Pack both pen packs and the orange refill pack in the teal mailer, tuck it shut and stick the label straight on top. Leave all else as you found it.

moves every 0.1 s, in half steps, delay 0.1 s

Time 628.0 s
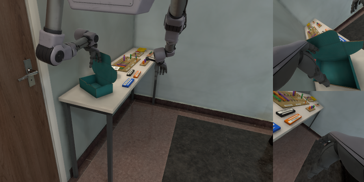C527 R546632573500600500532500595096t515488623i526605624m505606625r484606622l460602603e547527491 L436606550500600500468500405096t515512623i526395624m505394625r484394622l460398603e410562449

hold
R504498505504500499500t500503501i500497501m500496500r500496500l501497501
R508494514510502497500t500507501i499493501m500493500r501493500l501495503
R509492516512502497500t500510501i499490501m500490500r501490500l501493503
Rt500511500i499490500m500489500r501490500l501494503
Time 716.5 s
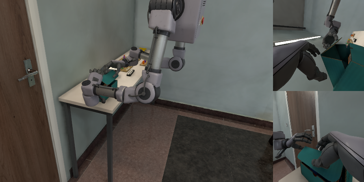C527 R463619539468559426412452500041t516519625i523574625m505575625r487576622l466575610e571596541 L439620515464541584468579448070t515496624i524412625m505411625r485411622l463413610e513593430

L450486514491502463500
Rr500499499 L453490518491502463500
Rr500498499 L459492518491500463500
Rt498500499 L462494519491500463500
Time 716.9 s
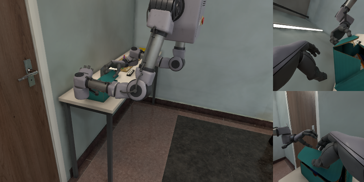C527 R463619539468559426412452500041t516519625i523574625m505575625r487576621l466575610e571596541 L429618518479554582488582443070t515496624i524411625m505411625r485411622l463413610e505592435

L465498523491500463500
L468502526491498463500
L473504529491498463500
Rr500499500 L477508527491498463500
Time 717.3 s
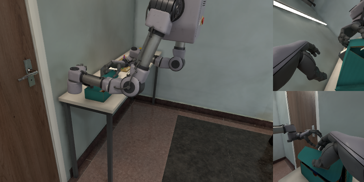C527 R463619539468559426412452500041t515518624i523574625m505575625r487575621l466575610e571596541 L423618523494562578510578439070t515496624i524411625m505411625r485411622l463413610e498591443

L478510531491498463500
Rt499500501 L481514535491496461500
Rr500498501 L485516535491494463500
L490520538491494463500
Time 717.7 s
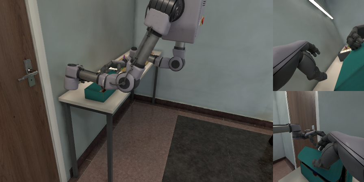C527 R463619539468559426412452500041t514519624i523574625m505575625r487575621l466575610e571596541 L419621529510566574532569435070t515496624i524411625m505411625r485411622l463413610e493590452

L493524541491494463500
Rt500501500 L496526545491494463500
Rt500501500 L500530544492494465500
L505534546490492465500
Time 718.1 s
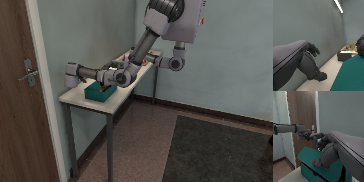C527 R463619539468559426412452500041t514519625i523574625m505575625r487575622l466575610e571596541 L418625538525565571551554433070t515496624i524411625m505411625r485411622l463413610e489587461

Rr500499499 L507538548490492463500
L509540552490492463500
L510538549491492469500
Rt500499499 L511532545493494475500
